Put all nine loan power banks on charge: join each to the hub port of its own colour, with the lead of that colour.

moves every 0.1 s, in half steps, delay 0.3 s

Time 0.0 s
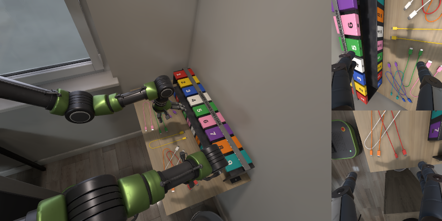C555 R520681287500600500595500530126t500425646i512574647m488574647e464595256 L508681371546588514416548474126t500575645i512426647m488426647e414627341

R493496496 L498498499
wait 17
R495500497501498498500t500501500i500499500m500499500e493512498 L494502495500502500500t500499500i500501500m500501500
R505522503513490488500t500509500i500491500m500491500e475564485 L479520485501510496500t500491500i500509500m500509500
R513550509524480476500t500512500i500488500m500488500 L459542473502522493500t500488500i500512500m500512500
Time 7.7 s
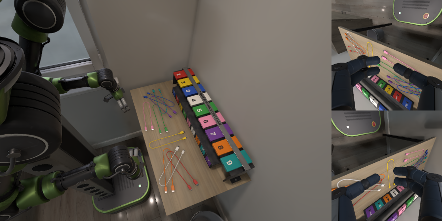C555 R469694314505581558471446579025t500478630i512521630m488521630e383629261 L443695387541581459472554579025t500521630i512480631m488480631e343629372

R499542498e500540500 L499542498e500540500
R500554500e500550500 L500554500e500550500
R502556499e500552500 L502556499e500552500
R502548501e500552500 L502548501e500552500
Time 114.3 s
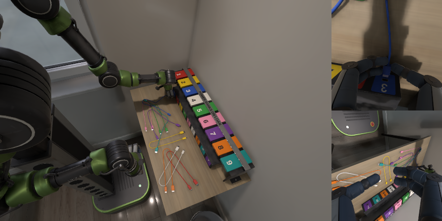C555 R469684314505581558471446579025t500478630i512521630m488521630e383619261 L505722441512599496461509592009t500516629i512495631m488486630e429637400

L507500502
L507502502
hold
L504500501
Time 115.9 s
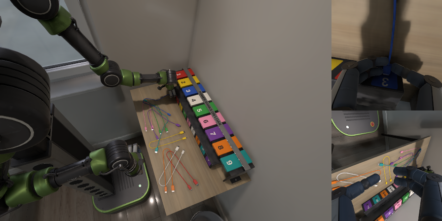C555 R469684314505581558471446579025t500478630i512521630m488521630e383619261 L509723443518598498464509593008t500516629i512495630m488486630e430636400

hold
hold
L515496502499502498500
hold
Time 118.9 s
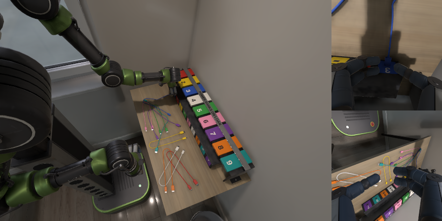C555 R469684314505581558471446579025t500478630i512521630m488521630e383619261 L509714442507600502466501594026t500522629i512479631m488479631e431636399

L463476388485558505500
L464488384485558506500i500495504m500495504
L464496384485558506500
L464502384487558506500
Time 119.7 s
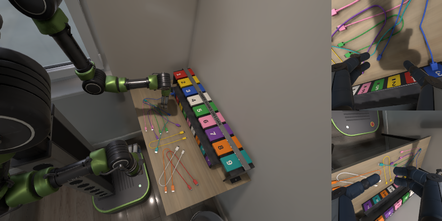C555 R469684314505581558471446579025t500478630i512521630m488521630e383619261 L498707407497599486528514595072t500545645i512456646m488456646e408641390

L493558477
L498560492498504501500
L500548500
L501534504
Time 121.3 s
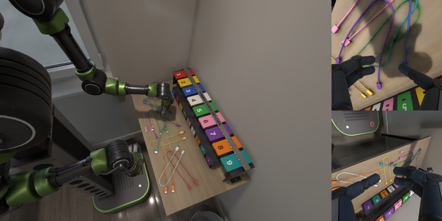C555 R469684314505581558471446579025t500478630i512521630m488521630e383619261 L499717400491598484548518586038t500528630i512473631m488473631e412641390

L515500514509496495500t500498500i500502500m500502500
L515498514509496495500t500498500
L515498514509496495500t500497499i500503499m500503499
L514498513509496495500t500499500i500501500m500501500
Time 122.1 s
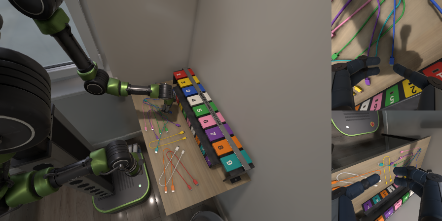C555 R469684314505581558471446579025t500478630i512521630m488521630e383619261 L505717406497600495544506589023t500520628i512480630m488480630e415640390

hold
hold
L499500502502500499500
hold
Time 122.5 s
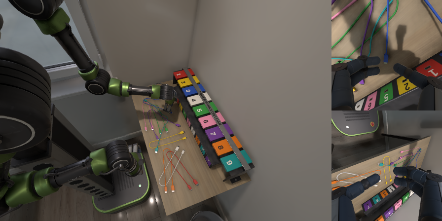C555 R469684314505581558471446579025t500478630i512521630m488521630e383619261 L508717408499600500542501591025t500521630i512480630m488480630e417640390

hold
L494512495
L491526492500498500500
L489538491
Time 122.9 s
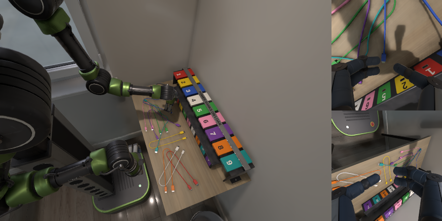C555 R469684314505581558471446579025t500478630i512521630m488521630e383619261 L508717409500600501542500591025t500521630i512480630m488480630e417640390

L491540492499498498500
L494538493
L497536497
L498530499
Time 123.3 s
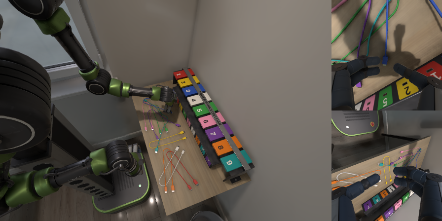C555 R469684314505581558471446579025t500478630i512521630m488521630e383619261 L507722408500600501541500591025t500521630i512480630m488480630e417640390

L498526501
hold
L498510499
Lt500497501i500505500m500505500
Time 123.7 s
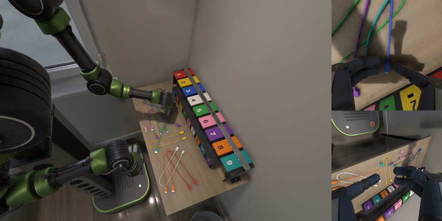C555 R469684314505581558471446579025t500478630i512521630m488521630e383619261 L506728407500600500541499591024t500521629i512480630m488480630e419640390

hold
hold
Lt500497501i500504500m500504500
Lt500497502i500504501m500504501
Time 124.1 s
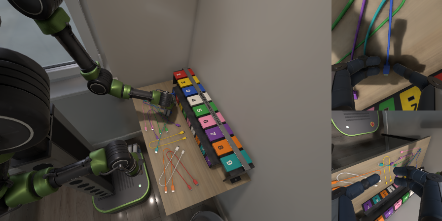C555 R469684314505581558471446579025t500478630i512521630m488521630e383619261 L506728407501600501541499591021t500520628i512482630m488482630e419640390

Li500504501m500504501
Lt500497502i500504501m500504501
Lt500497501i500505500m500505500
Lt500496501i500505500m500502500
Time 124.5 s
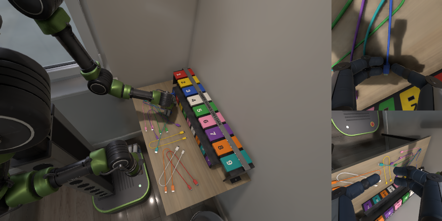C555 R469684314505581558471446579025t500478630i512521630m488521630e383619261 L507728407501600501541499591012t500516628i512486630m488486630e419640390

Lt500502501i500505500m500500499
Li500505500m500499500
Li500506500
hold
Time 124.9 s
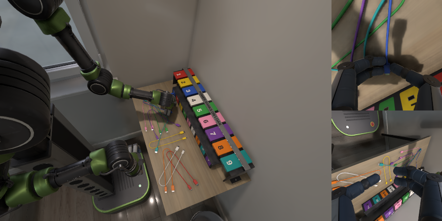C555 R469684314505581558471446579025t500478630i512521630m488521630e383619261 L507728407501600501541499591007t500514629i512491631m488489631e419640390

Li500505500
Li500505500
Lt500500501i500501499m500501499
Lt500498499i500502498m500503498
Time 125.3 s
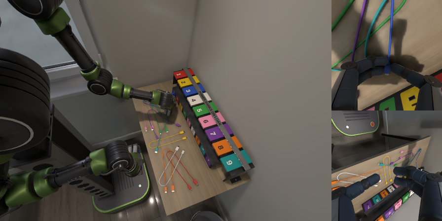C555 R469684314505581558471446579025t500478630i512521630m488521630e383619261 L507728407501600501541499591007t500516628i512494631m488488631e419640390

Lt500497499i500503498
Lm500503499
hold
hold
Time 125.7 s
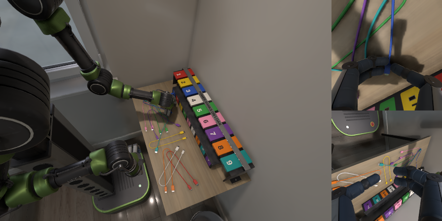C555 R469684314505581558471446579025t500478630i512521630m488521630e383619261 L507728407501600501541499591006t500515628i512495630m488489630e419640390

L496500501
L496494501
L496488501
L498480501
L498476501t500497499
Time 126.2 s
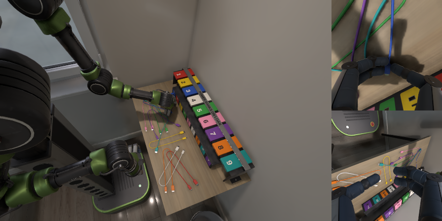C555 R469684314505581558471446579025t500478630i512521630m488521630e383619261 L506728407500600501541499591006t500515628i512495631m488489630e419640390

L498470501498498501500
L492460502498492501500
L487446504500482500500
L479428508500468500500
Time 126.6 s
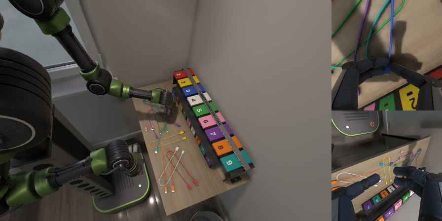C555 R469684314505581558471446579025t500478630i512521630m488521630e383619261 L506725407500600500541500591006t500515628i512495631m488489630e417640390

L476410509500454500500
L472400512500440500500m500503499
L472398512501432502500
L477398515501428502500
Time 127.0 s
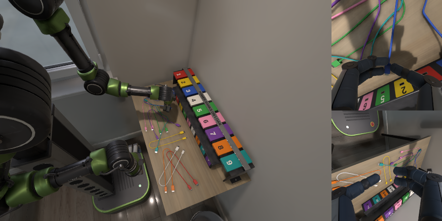C555 R469684314505581558471446579025t500478630i512521630m488521630e383619261 L503713408501600500525500597006t500515628i512495631m488489630e414641390

L491406517501430502500
L527438528498438501500
L565474535495452497500
L585506540
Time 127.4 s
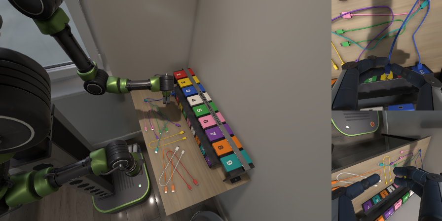C555 R469684314505581558471446579025t500478630i512521630m488521630e383619261 L499695411501600500484500599006t500515628i512495631m488489631e416640390

L584522536494492495500
L569524528496502495500
L551518518496506495500
L528510510
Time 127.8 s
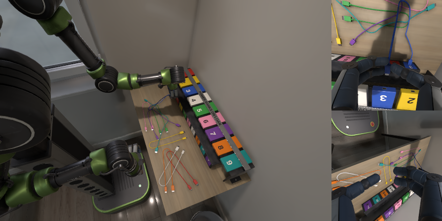C555 R469684314505581558471446579025t500478630i512521630m488521630e383619261 L512694417502600498464503593006t500515628i512495631m488489631e431637393

hold
hold
L500498500
hold
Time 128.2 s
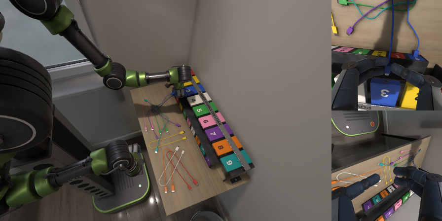C555 R469684314505581558471446579025t500478630i512521630m488521630e383619261 L519696419504600496466505594006t500515628i512495631m488489631e437634394

L500498500
L506498500
L513496502502500499500
L516496504
L512496505
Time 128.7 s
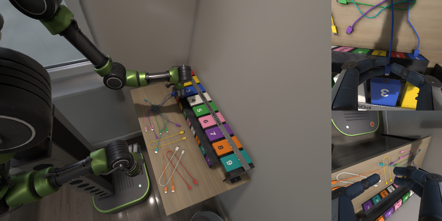C555 R469684314505581558472446579025t500478630i512521630m488521630e383619261 L519696419504600496466505594006t500515628i512495631m488489631e438634394

L507498504
L505498503
L505500503
L507502502
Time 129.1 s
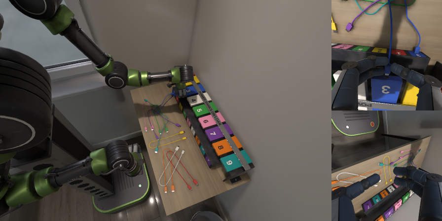C555 R469684314505581558471446579025t500478630i512521630m488521630e383619261 L522696420504600497466505594006t500515628i512495631m488489631e440633395

L507502502
hold
L502498501
hold
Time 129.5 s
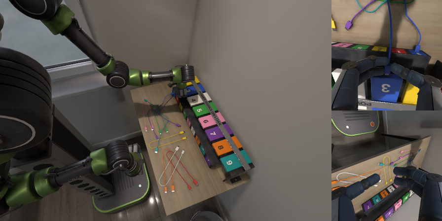C555 R469684314505581558471446579025t500478630i512521630m488521630e383619261 L523696421504600497466505594006t500515628i512495631m488489631e442632395

hold
L505498503
L507500504499500498500
L509498503505500488500
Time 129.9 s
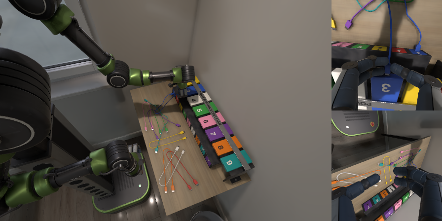C555 R469684314505581558471446579025t500478630i512521630m488521630e383619261 L523696421504600497466505594006t500515628i512495631m488489631e442632395

L509496503508500477500
L512494505512504463500
L514492504514508456500
L516492504513512459500
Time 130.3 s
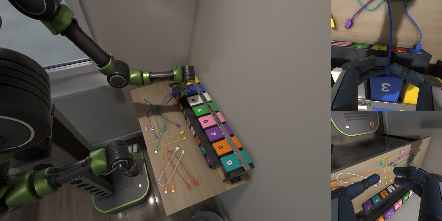C555 R469684314505581558471446579025t500478630i512521630m488521630e383619261 L524696421508600498466504594006t500515628i512495631m488489631e439633394

L518492505509512468500
L520492505506510479500
L523494506503508489500
L523494506
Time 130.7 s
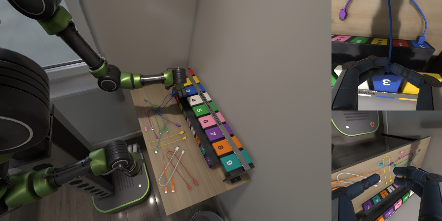C555 R468684314505581558471446579025t500478630i512521630m488521630e383619261 L525696421530595504471505596005t500515629i512496630m488491630e427638392

L518496505
hold
hold
L511496503
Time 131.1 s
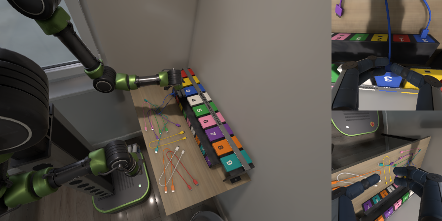C555 R468684314505581558471446579025t500478630i512521630m488521630e383619261 L526696421535594504476505597005t500515629i512495629m488492630e425638392

L504496501
L499496498t500499499i500499500m500498500
L499496498t500499500i500494501m500495501
Lt500505501i500486501m500490501
L499498498i500486501m500491501
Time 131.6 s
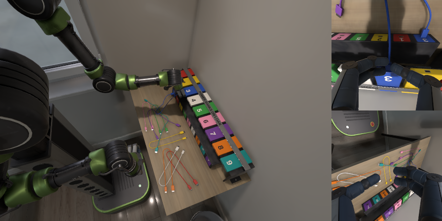C555 R469684314505581558471446579025t500478630i512521630m488521630e383619261 L525695421536593504476505597005t500515629i512495630m488492630e424639392

Lt500505501i500486501
Lt500502500i500494500
Li500499500
L498496501501498502500m500499500
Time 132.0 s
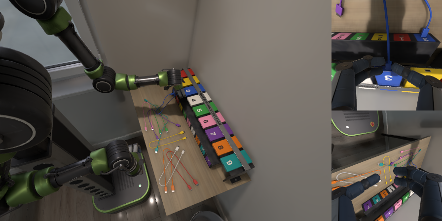C555 R469684314505581558472446579025t500478630i512521630m488521630e383619261 L526695421536593504476505597019t500519629i512483631m488483631e424639392

L498486501498496513500
L498472499495490526500t500501500i500499500m500498500
L498458499493486542500i500499500
L497454497493484548500
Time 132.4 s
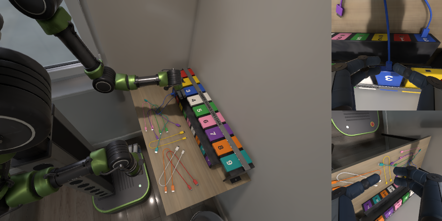C555 R469684314505581558471446579025t500478630i512521630m488521630e383619261 L525695421535593505475504597023t500520629i512480631m488481631e425638392

L499464496494488537500
hold
L496492499
L496496499501500502500
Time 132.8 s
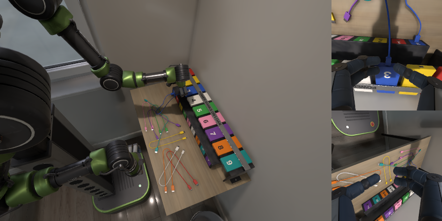C555 R469684314505581558471446579025t500478630i512521630m488521630e383619261 L525689421512599503467501594025t500521630i512480631m488480631e439633394

hold
hold
L479488477t500504500i500496500m500496500
L460476449500504500500t500513501i500488501m500488501
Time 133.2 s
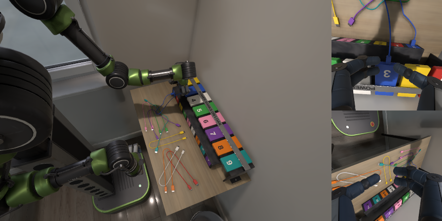C555 R469684314505581558471446579025t500478630i512521630m488521630e383619261 L524687421507600502466500594025t500521630i512480631m488479631e441633394

L458470412501518502500t500520512i500480512m500480512
L472468385502536501500t500520516i500483514m500483514
L491472369503548503500
L502476364503554503500i500494506m500494506
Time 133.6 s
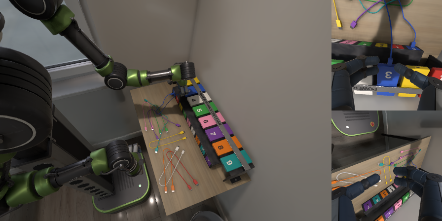C555 R469684314505581558472446579025t500478630i512521630m488521630e383619261 L521685415507600503467500594038t500528630i512474631m488473632e435635391

L508476364503554503500
L509478366503554503500i500497502
L509476366503554503500i500499501
L507476367505554503500
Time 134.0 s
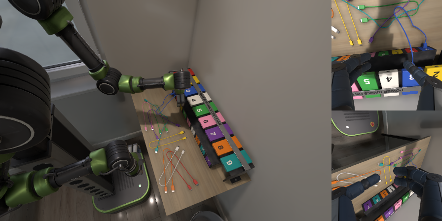C555 R469684314505581558471446579025t500478630i512521630m488521630e383619261 L519680393506600503495497600071t500545645i512457645m488457646e432636384

L506476365504554501500
L506478365504556501500
L506476365502556501500
L506476365504556501500
